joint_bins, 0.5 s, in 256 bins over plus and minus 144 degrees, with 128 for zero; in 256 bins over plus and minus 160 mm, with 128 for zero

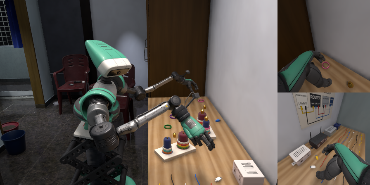R joints 91 78 -64 110 50 -86 110, 586 -422 204, 47 16 -87, 32 -95 0, 65, tips 14 7 124, 24 86 126, 7 87 125, -10 40 66, -21 39 59. L joints 58 39 -5 69 21 -63 59, 724 508 125, 53 -23 -82, -52 -85 -9, 66, tips 15 -6 125, 23 -87 126, 7 -87 125, -10 -40 66, -22 -39 59. Torso joints 163. Base. Camera 347 -1280 742, -5 94 -33, 100 4 -4

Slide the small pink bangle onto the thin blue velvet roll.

128 129 128 128 128 128 128 172 128 128 128 128 128 128 128 128 128 128 128 128 128 128 128 128 128 128 129 128 127 128 175 128 128 128 128 128 128 128 128 128 128 128 128 128 128 128 128 156 192 128
